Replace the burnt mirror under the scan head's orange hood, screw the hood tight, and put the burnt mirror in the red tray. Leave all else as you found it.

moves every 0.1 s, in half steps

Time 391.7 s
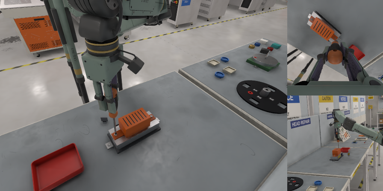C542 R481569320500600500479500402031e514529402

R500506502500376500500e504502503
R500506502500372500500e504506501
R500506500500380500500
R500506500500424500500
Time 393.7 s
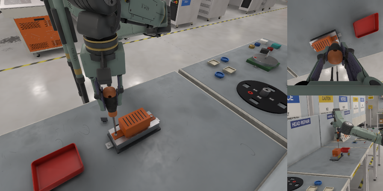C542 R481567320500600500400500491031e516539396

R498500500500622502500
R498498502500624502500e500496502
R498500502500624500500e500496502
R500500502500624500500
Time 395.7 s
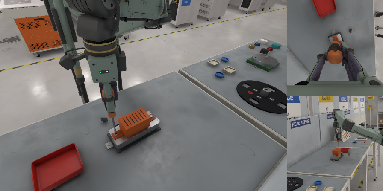C542 R480569320500600500468500595031e515532400

R500506498500374500500e495486507
R500506498500374500500e498496502
R502506498500376500500e502504498
R502506498500372500500e504502501
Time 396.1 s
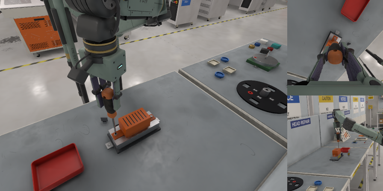C542 R481569320500600500407500538031e514530401

R502506498500372500500e501498504
R502506500500372500500e502500502
R502506500500376500500e503502505
R502506500500374500500e504506501
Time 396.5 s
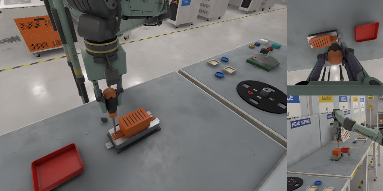C542 R481569320500600500412500453031e514530401

R502506500500376500500e504502503
R502506500500374500500e504506501
R502506502500374500500e503500505
R500506502500376500500e501496506
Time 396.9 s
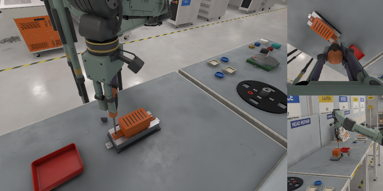C542 R481569320500600499479499402031e514530402

R500506502500376500500e502502500
R500506500502374500500
R500506500502380500500
R500506500500420500500e495484507
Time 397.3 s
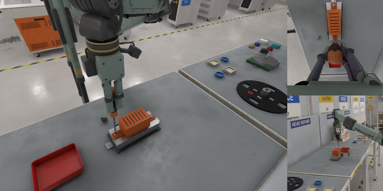C542 R481569321500600500558500419031e514527403

R498506500500468500500
hold
hold
R500498500
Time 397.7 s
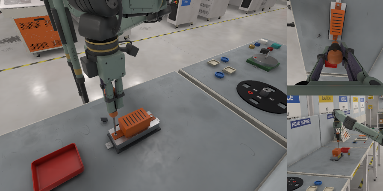C542 R481569321500600500563500422031e513527403

R500490498500506500500
R500488498500546500500
R500494498500592500500
R500500498500618500500
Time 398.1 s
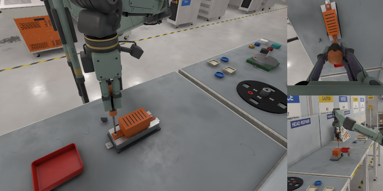C542 R481567320500600500525500403031e514529402

R500500498500624500500
R500500500500624500500
R500500500500624500500
R500500498500624500500
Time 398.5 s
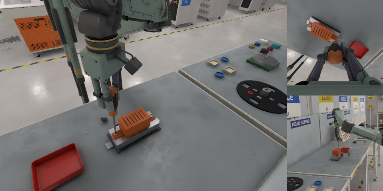C542 R481567320500600500443500418031e515535399

R498500498500624500500e503532482
R498500500500624500500e502514492
R498500500500622500500
R498498502500622500500e500502498
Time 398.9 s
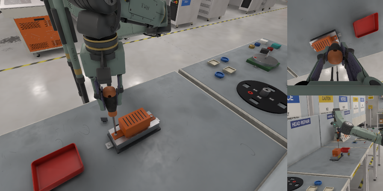C542 R481567320500600500400500491031e516538397

R498500502500622500500e499494504
R500500500500624500500
R500498502500624502500e500498502
R500500500500622502500e500496502
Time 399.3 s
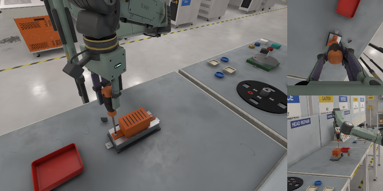C542 R481567320500600500429500571031e516539397

R500500502500624500500
R500500502500624500500e500496502
R500500502500626500500
R500498502500622500500e502498502
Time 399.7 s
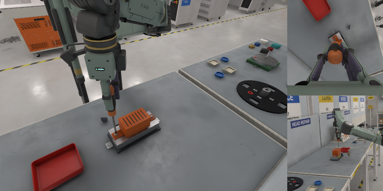C542 R481567321500600500508500600031e516538397

R500500500500620500500e500496502
R502502500500624500500
R502504500500614500500e501498504
R500510500500578500500e502492509
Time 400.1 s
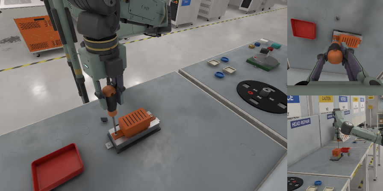C542 R481568320500600500578500562031e516539397

R500512502500524500500e502490509
R500510500500458500500
R500506500500410498500
R498506498500384498500e495484505
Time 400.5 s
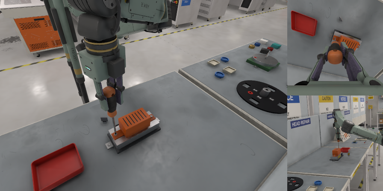C542 R480568321500600500552500585031e516535399

R498506498500378498500
R500506498502380500500
R500508498500380500500
R500508500500378500500
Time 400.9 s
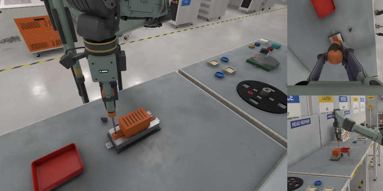C542 R480568320500600500471500596031e515531401

R500508498500378500500e498494502
R500508498502378500500e500502500
R500508498502376500500e503512494
R500508498500378500500e500500502
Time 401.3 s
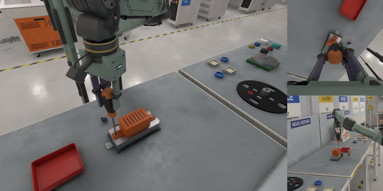C542 R480568320500600500409500542031e514530401

R502508498500378500500e504506501
R502508498500378500500e502500502
R502508500500380500500e504508499
R502508500500378500500e502502502
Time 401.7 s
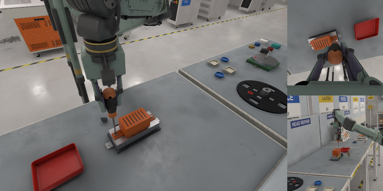C542 R481568320500600500408500460031e514530401

R502508500500376500500e504504501
R502508500500380500500e502500502
R502506500500388500500e502502500
R500506500500424500500
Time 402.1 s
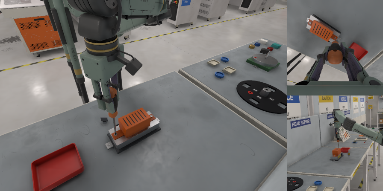C542 R481568320500600500464500407031e514529402

hold
hold
hold
R502480500500496502500
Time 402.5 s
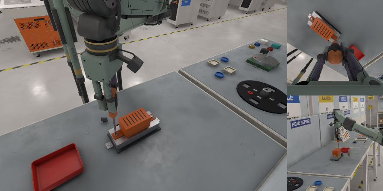C542 R481568320500600500470500405031e514529402

R507452505499492504500
R519422520497486506500
R532408537495478507500
R554414559492468509500e529492561
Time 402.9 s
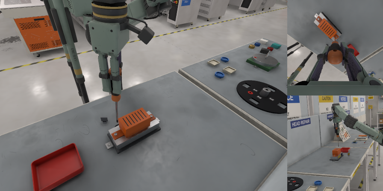C542 R486552325496600496482496402031e514524407

R571430577493464513500e545510574
R585456590495462515500e550516597
R589476597495462515500e546514613
R592498601495460515500e546526623
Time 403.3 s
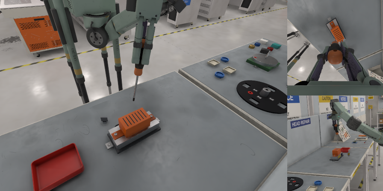C542 R502544344488599489509490401031e523526426

R591514599497462516500
R589534597499462518500e529536626
R582550591499464518500e519542622
R576570584499466516500
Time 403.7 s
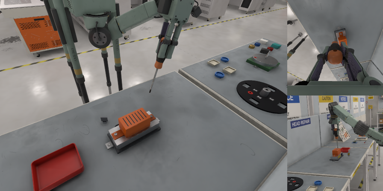C542 R520552363480596482536490407031e529534451

R566586572499470514500
R551606555499474514500
R535610539500478512500
R518596522500486508500
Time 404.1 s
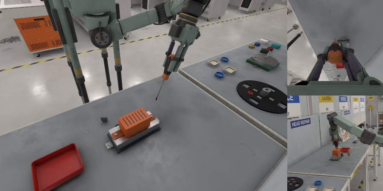C542 R530573374475594477553494415031e531548469

R510574512501492504500
R509550506
R515536509500498500500
R531532520
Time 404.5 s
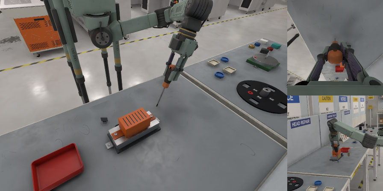C542 R532583375474594477555495417031e532554473

R547536531e497532526
R556544537e497536526
R554554535e498536520
R549562532e496532520
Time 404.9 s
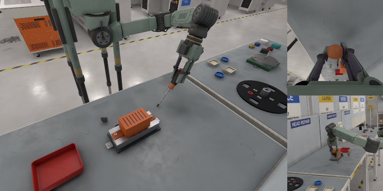C542 R543592383473593476555494417031e531561478

R543568529
R538572524
R533574521
R523572517
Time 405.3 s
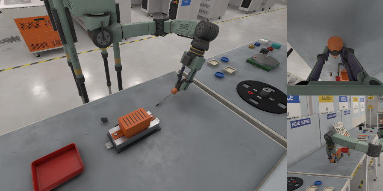C542 R550607387473593476555495417031e530569482

R516564511
R509548506
R506532503502500498519
R502514500
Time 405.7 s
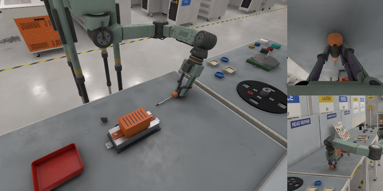C542 R552615389473593476555495417032e530574483

R500506500
hold
hold
hold
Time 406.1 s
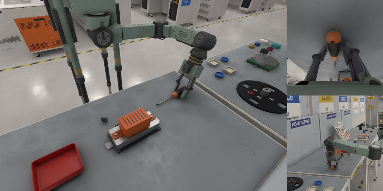C542 R552616388474594477555495417050e530574483

hold
hold
R500476500
R500452500498502498524
R498448498497510495500
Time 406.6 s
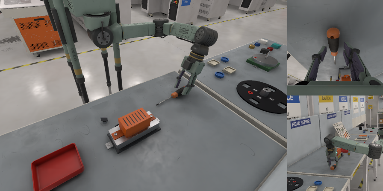C542 R552610388475594477554494416053e530571483

R495460495495522493500
R483468482492544488500
R472470468489564482500e512496470
R454472452488582475500e517496456
